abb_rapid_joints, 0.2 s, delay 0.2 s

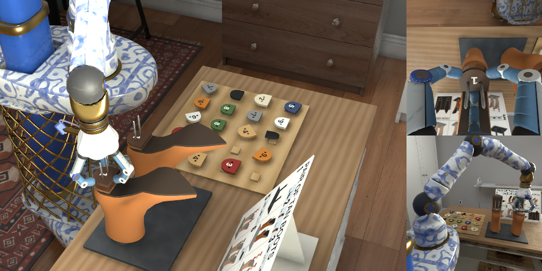R joints 44 36 -22 81 15 65 -126, 357 -451 204, 1 0 -100, 55 84 0, 47, tips 0 -31 133, 28 16 133, -27 15 133. Torso joints 445. Base. Camera 882 -1192 1100, -27 70 -66, 94 35 -2
MoveAbsJ [44.4,35.5,-21.9,81.1,15.4,65.3,-125.8], vmax, fine, tool0;
g_MoveTo 46.5;
Set_thumb [0.0,-31.2,133.2];
Set_index [27.6,15.6,133.4];
Set_middle [-26.8,15.3,133.1];
Set_torso [444.6];
Set_base [0.0,0.0,0.0];

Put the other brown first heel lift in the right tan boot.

MoveAbsJ [44.5,36.3,-21.5,82.3,15.6,63.2,-126.0], vmax, fine, tool0;
g_MoveTo 32.0;
Set_thumb [0.0,-29.2,132.4];
Set_index [23.7,13.6,132.0];
Set_middle [-23.7,14.3,133.0];
